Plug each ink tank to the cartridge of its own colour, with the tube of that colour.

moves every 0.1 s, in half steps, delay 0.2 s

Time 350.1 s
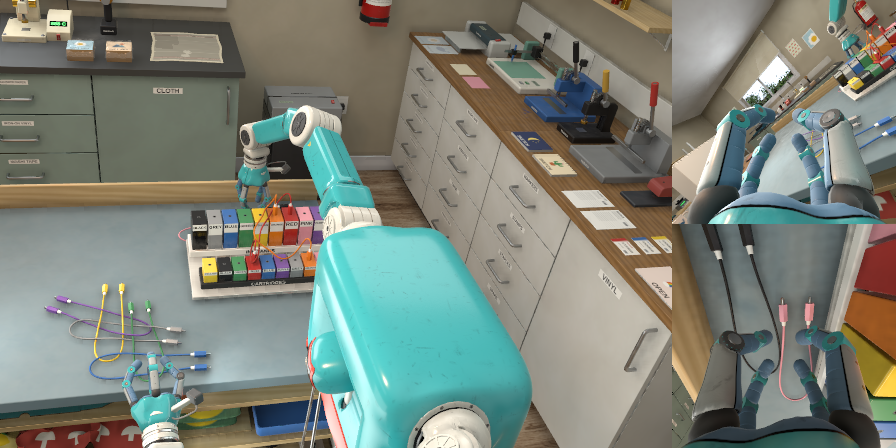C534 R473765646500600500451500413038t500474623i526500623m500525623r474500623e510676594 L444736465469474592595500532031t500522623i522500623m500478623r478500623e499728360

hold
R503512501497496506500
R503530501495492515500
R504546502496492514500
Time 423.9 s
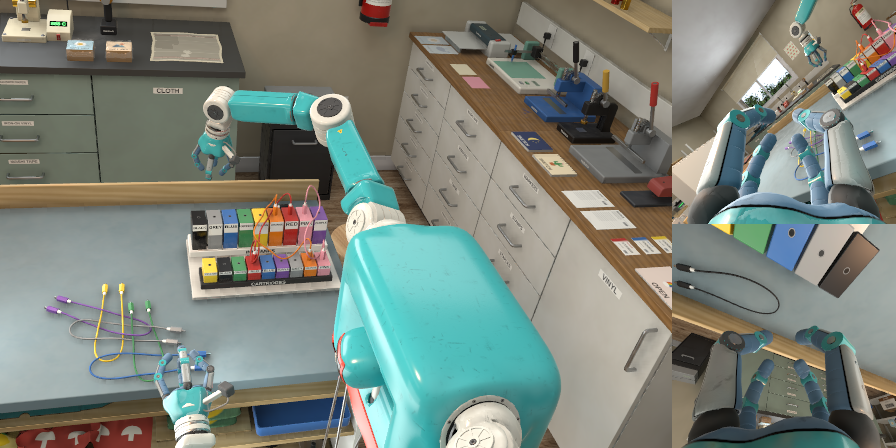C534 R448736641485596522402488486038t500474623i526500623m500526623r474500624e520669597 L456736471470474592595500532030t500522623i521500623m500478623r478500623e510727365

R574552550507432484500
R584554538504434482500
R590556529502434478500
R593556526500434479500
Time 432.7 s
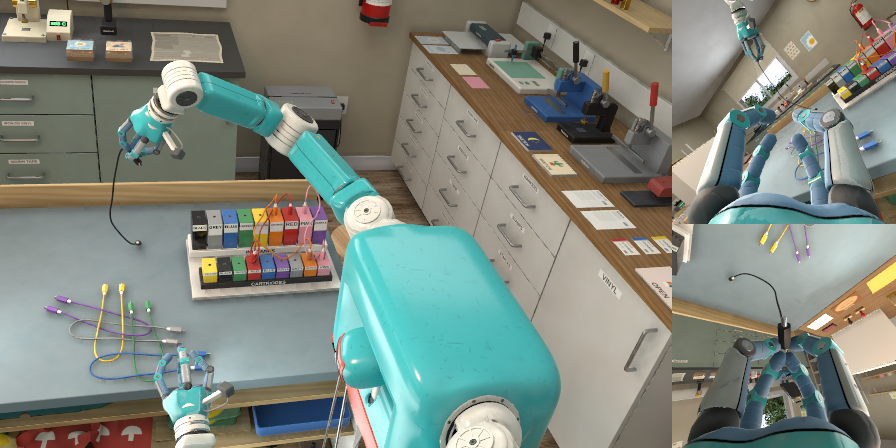C534 R416682556449585515414449493007t500487623i515500623m500508620r495500619e493673584 L456736471469474592595500532030t500522623i521500623m500478623r478500623e510727365

R547556416485528478500e478488478 L487484542
R542580437493530476500e479494480 L476476571
R540594449500530475500e476504479 L469470591
R540602457504530475500e476506477 L469470596
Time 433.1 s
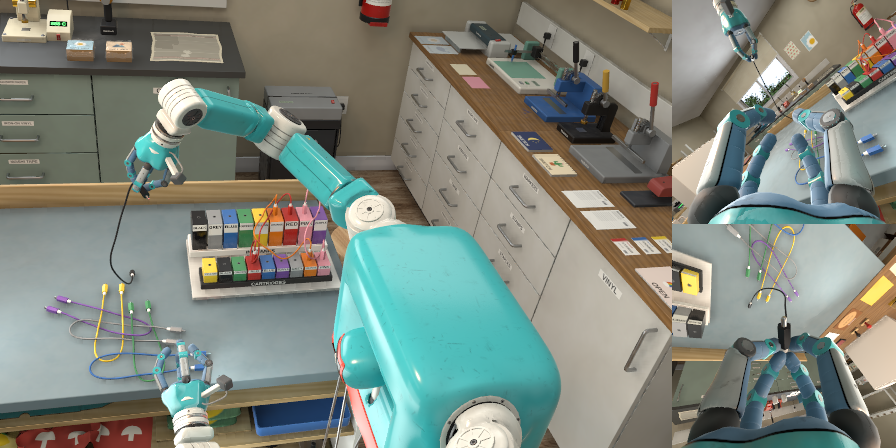C534 R426691535463592511409461517007t500487623i515500623m500508620r495500619e488671580 L454734477470474592595500532030t500522623i521500623m500478623r478500623e507726373

R540600457507530475500e470512471 L472472585
R539588455509526479500e467512466 L478476563
R533572456507522484500e470510467 L486484540
R525544458504512491500e476502470 L495492519
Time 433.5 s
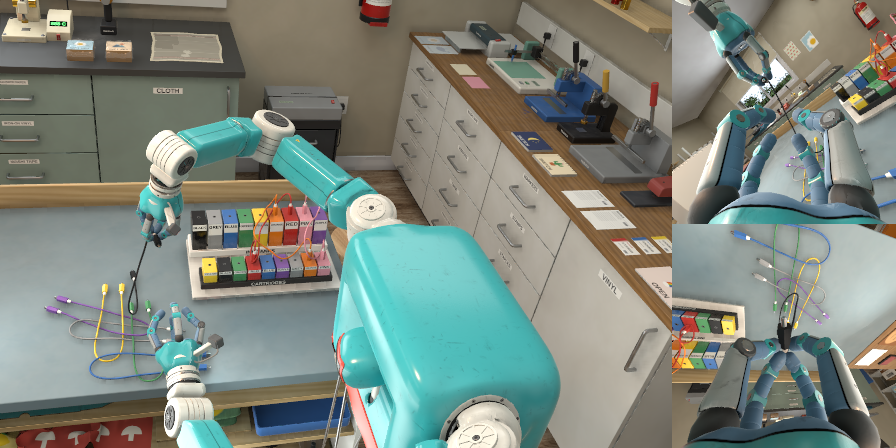C534 R436715524486597522410478537007t500487623i515500623m500508620r495500619e482674574 L447728498470474592595500531030t500522623i521500623m500478623r478500623e503722392

R517518465500504496500e484494477
R510504481
hold
hold
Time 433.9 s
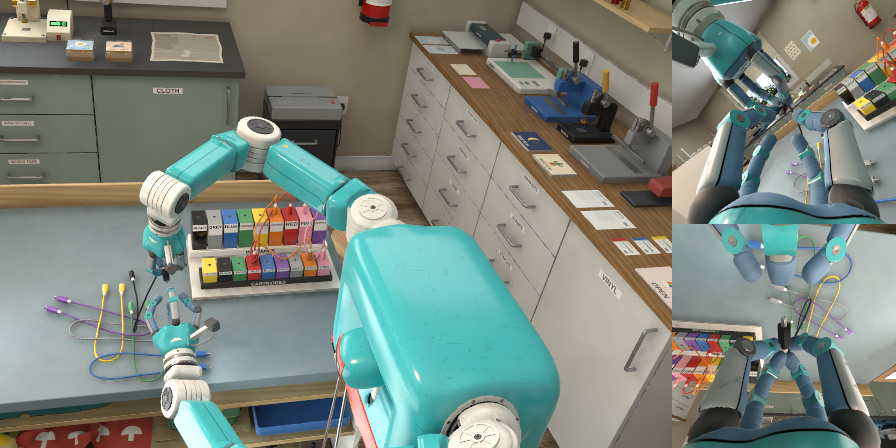C534 R440722517492597524411482542007t500487623i515500623m500508620r496500619e478673569 L446727500469474592595500532030t500522623i521500623m500478623r478500623e503721395

hold
R502496499
hold
hold
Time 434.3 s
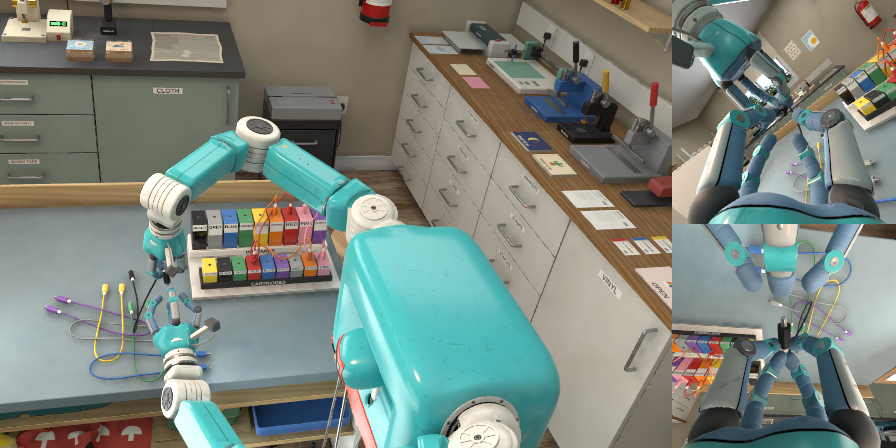C534 R440722517492597524411482542007t500487623i515500623m500508620r496500619e478673569 L446727500469474592595500532030t500522623i521500623m500478623r478500623e503721395

R512498477518502508500e480482465 L503498501498498501500
R523498455533504513500e464466433
R522500450524504509500e470470439
R516506463e484478461
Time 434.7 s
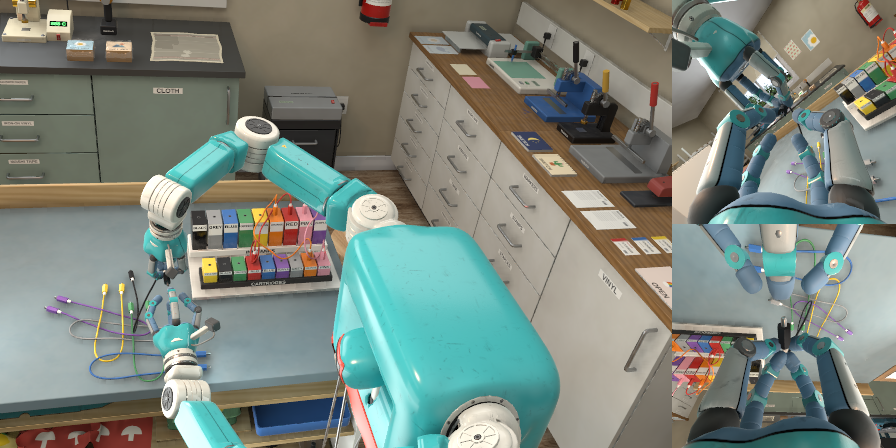C534 R442722513488593536413473541007t500487623i515500623m500508620r496500619e474670561 L446727500469474591595500533030t500522623i521500623m500478623r478500623e503721395

R511506480e493482476
R506500487e498488488 Lt500496500i496500500m500505500r504500500
Lt500495500i495500500
Lt500495500m500506500r505500500
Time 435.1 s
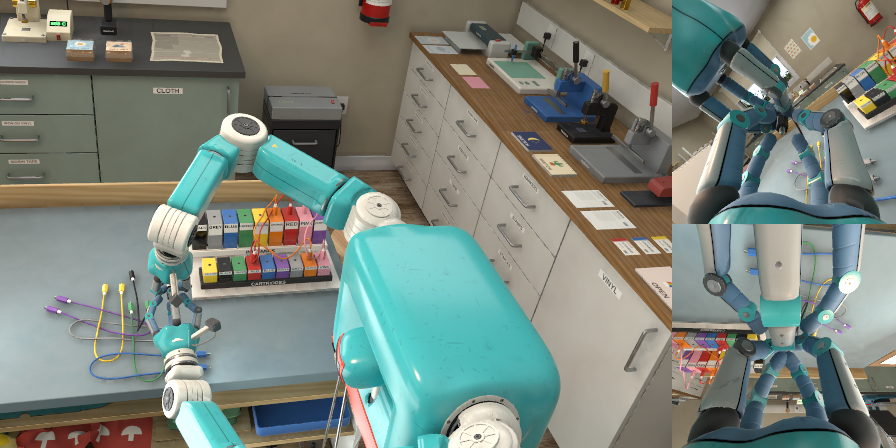C534 R444723507487591539414470541007t500487623i515500623m500508620r496500619e472666555 L446727500469474591595500532028t500521623i521500623m500479623r479500623e503721395

Lt500495500i495500500m500506500r505500500
R503498501 Lt500495500i495500500m500507499r505500500
Lt500495500i495500500m500507499r505500500
Lt500495500i500500499m500508499r505500500
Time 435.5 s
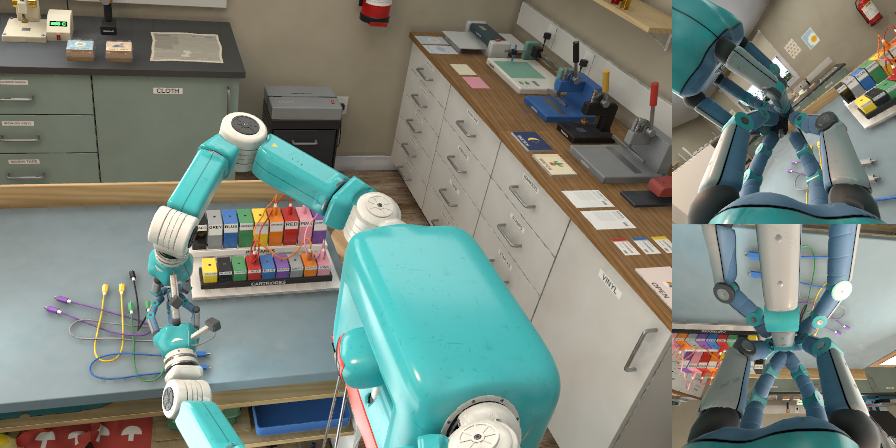C534 R444723507487591539414470541007t500487623i515500623m500508620r496500619e472666555 L446727500469475591595500533017t500514623i516500624m500484624r484500623e503721395

Lm500507499r505500500
Lt500500499m500502500r505500500
R502498499 Lt500501499m500500499r505500500
Lr506500500
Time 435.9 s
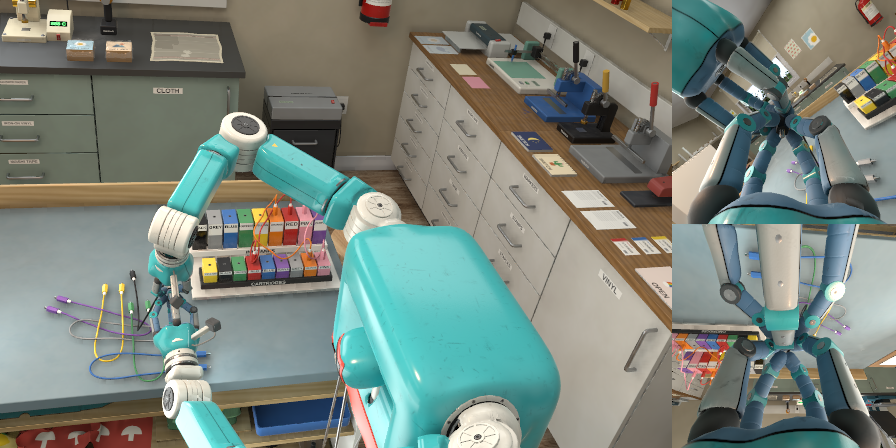C534 R444723507487591539414470541007t500487623i515500623m500508620r496500619e472666555 L446727500469475591595500533009t500512624i516500623m500489624r490500624e503721395

Lt500494498i495500498m500508497r506500497
Lt500490496i489500495m500514493r511500492
Li488500495m500514493r511500492
hold
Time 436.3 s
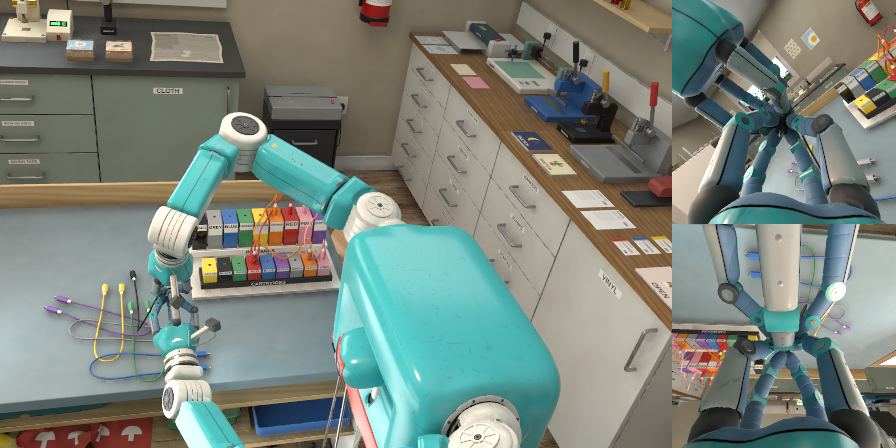C534 R444723506487591539414470541007t500487623i515500623m500508620r496500619e472666555 L446727500469475591595500533008t500511623i515500622m500490623r492500624e503721395

Rt500507496i488500494m500496497r501500499
Rt500499499i498500498m500505501r491500503 Li490500495
Rt500494500i504500500m500511503r485500504 Lm500514493
Rt500493500i505500500m500511503r486500504
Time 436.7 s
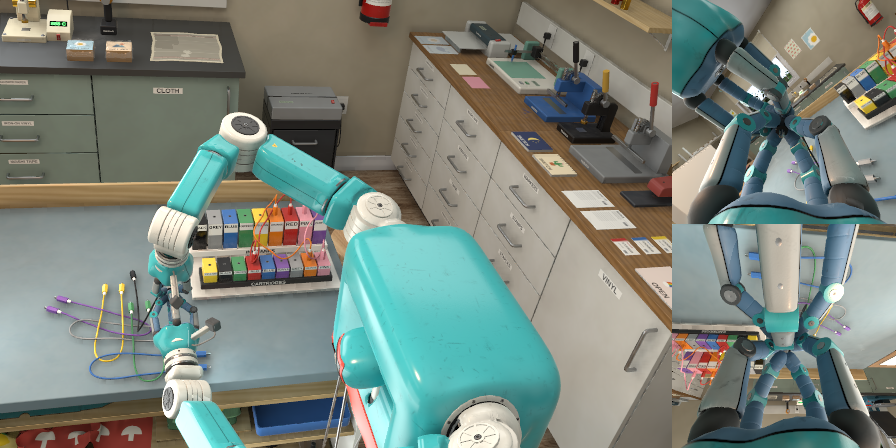C534 R444723506487591539414470541008t500487623i515500623m500509620r496500619e472666555 L446727500469474591595500532007t500511623i515500622m500490623r492500623e503721395

Ri505500500m500508502
Rt500495501i503500501 Lt500490495i489500494m500515491r512500493
Rt500495502i501500501 Lt500489494i487500493m500517490r513500492
R503498501497500499500t500492501i504500500m500504500r495500500 Lt500488493i485500492m499518489r515500491
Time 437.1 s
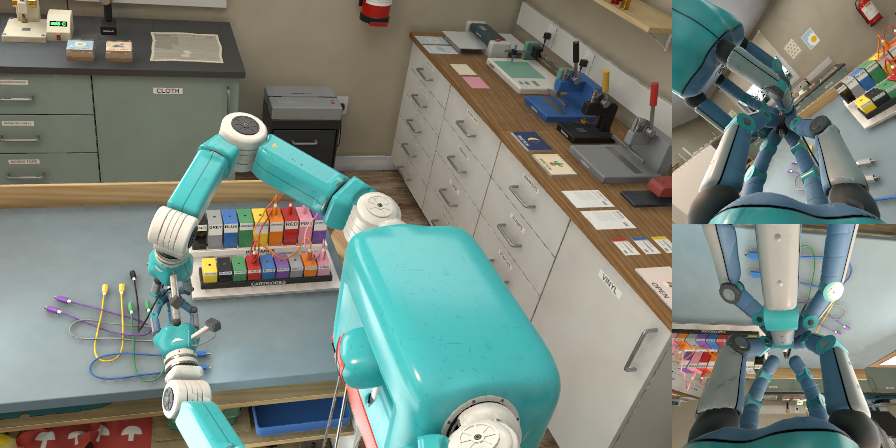C534 R444723507487591539414470541024t500482622i520500623m500519623r482500623e472666555 L446727500469475591595500532007t500511623i515500622m500490623r492500623e503721395

R500498504484498495500t500492501i504500500r496500500 L501496502t500491495i490500495m499513492r510500494
R499498510466498489500i505500500 Lm499513493
R499498514446498482500i503500501 Lt500490495i489500495m499515492r511500494
R496500518431498475500t500500501i501500500 Lt500491496i490500496m499514493r510500495
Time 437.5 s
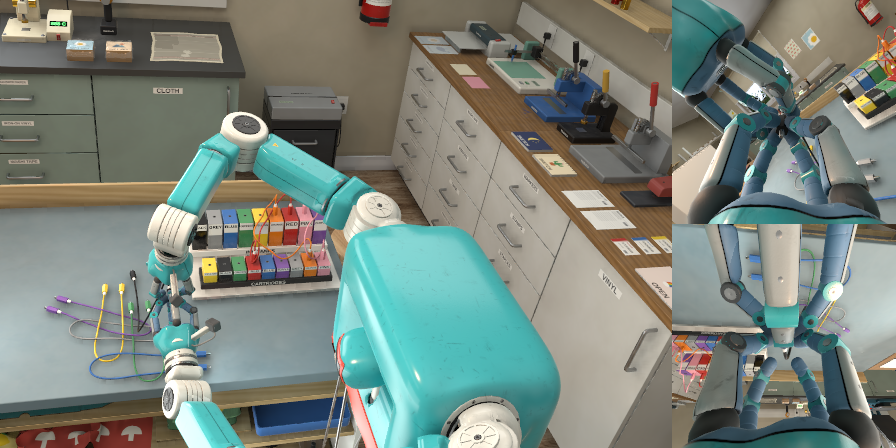C534 R444724507489594531413476542034t500475623i522500623m500522623r478500623e475667561 L446727500469474591595500532007t500511623i514500622m500490623r492500623e503721395

R496498521423498474500t500503500i499500500 Li490500495m499514492
R495500519423498474500t500504500 Lt500491495m499514492
R497500515423498474500t500503499 Lm499514492r509500495
R497502511426500475500
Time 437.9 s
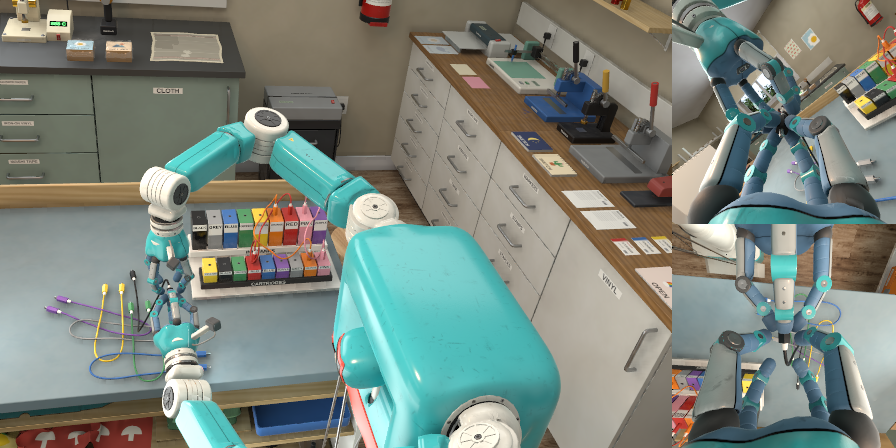C534 R443724510509596473411520542035t500475624i524500623m500523623r477500623e487672579 L446727500469474591595500532007t500511623i515500622m500490623r492500623e503721395

R500504504426500475500e525536527
R502506499424500476500 Lm499514492
R502508495426500475500 Lm499514492
R504508491432498477500e501590502 Lm498514492
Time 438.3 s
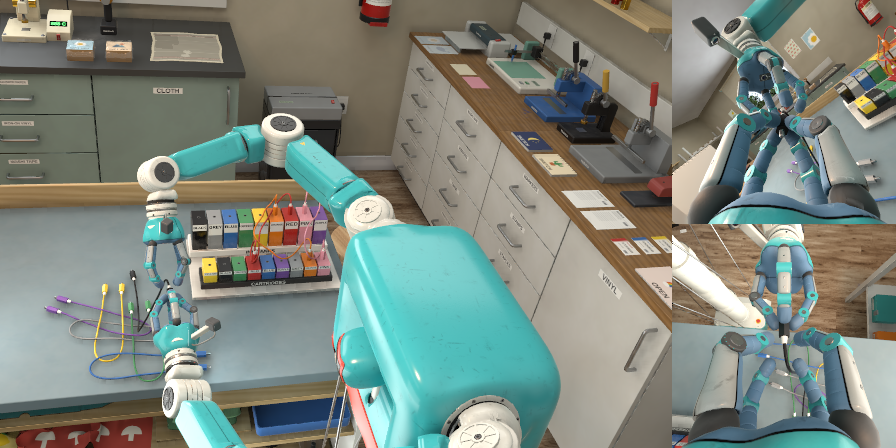C534 R443725510524563426419555520033t500477623i523500623m500523623r477500623e493681585 L446727500469474591595500532007t500511623i514500622m500490623r492500623e503721395

R507506484450500485500e502588499 Lm498514492
R509506483470500492500t500504500i496500500m500496500r504500500e502564496 Lm498514492
R508500486486500496500i495500500m500495500 Lm498514492
R506500494496500498500t500504500i495500500r505500500 Lm498514492
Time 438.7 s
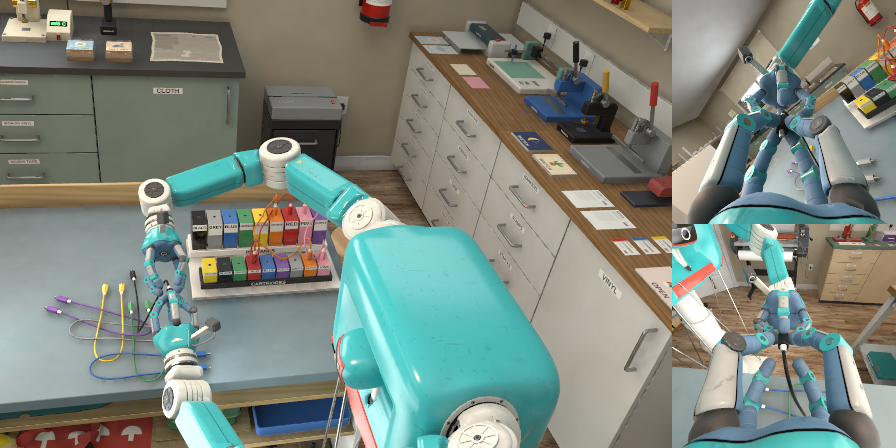C534 R444726507530528409426567496032t500478623i523500623m500523623r478500623e493697585 L446727500469475591595500533007t500511623i514500622m500490623r492500623e503721395

R502498499t500504500i495500500m500495500r505500500 Lm498514492
Rt500504500i495500500m500495500r505500500 Lm498514492
Rt500504500i495500500m500495500r505500500 Lm498515492
Rt500504500i495500500m500495500r505500500 Lm498515491
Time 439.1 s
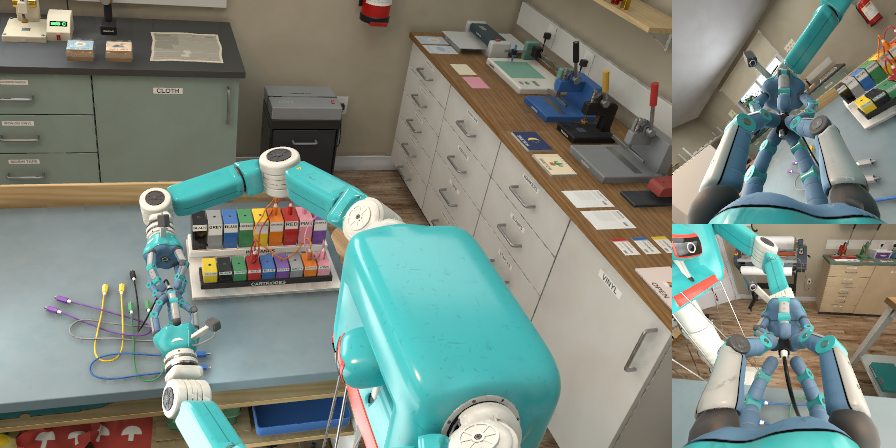C534 R444726506531526408427568495021t500483623i517500623m500517623r483500623e493698585 L446727500469474591595500532007t500511623i514500622m500490623r492500623e503721395

Rt500504500i495500500m500495500r505500500 Lm498515491
Rt500505500i494500500m500495500r505500500 Lm498515491
Rt500499500i500500499m500494500r505500500 Lm498514491
Rm500494500 Lm498514491
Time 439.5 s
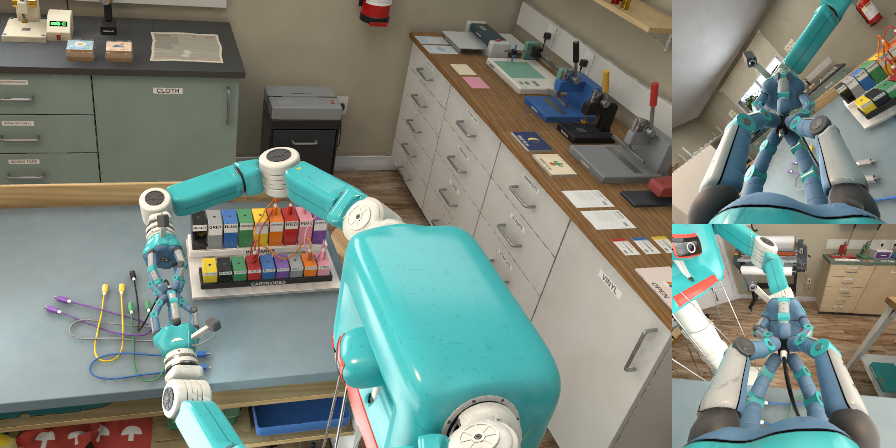C534 R444726506531526408427568495011t500487624i513500624m500512623r489500623e493698585 L446727500469475591595500532007t500511623i514500622m500490623r492500623e503721395

Rt500504498i493500497m500496498r504500498 Lt499490495m498514492
Rt500510496i486500494m500492494r509500494 Lm498515492
Rt500511495i484500493m500489492r512500492 Li491500495m498515492
Rm500488493 Lt499490495m497515492
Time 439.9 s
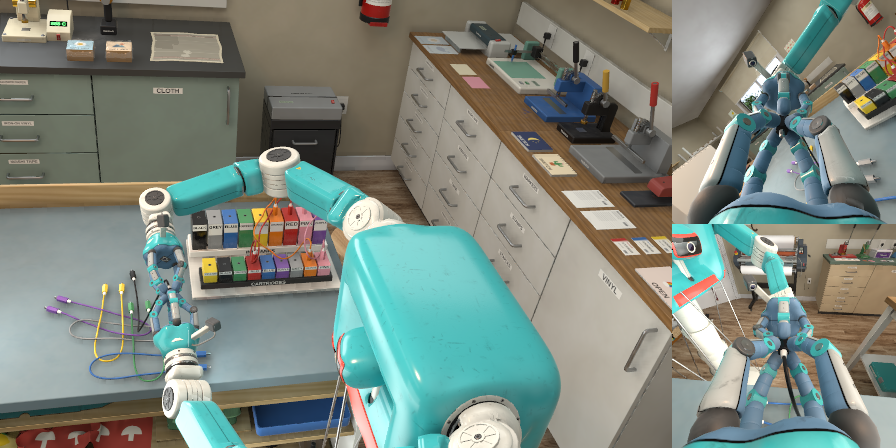C534 R444726506531526408427568495010t500486623i513500624m500509624r490500624e493698585 L446727500469474591595500532007t500511623i514500622m500490623r492500623e503721395

Rt500509496m500489494 Lt499490495m497515492
Rr511500494 Lm497515492
Lt499490494m497515491
Lt499490494i491499496m497515491
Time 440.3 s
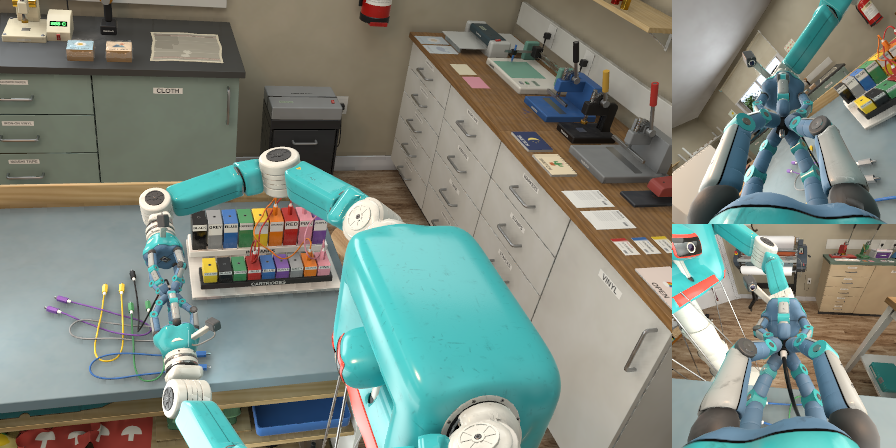C534 R444726506531526408427568495008t500487623i512500624m500509623r491500623e493698585 L446727500469475591595500532007t500511623i515500622m500490623r491500623e503721395

Lt499490494m497515491
Lt499490495m497515491
Rt500516491i476501485m499480487r520501487 Lt500495497i496500498m499508496r505500497
R503498501t500524483i466501472m500470475r531501474 Lt500499500i499500500m500500501r501500500
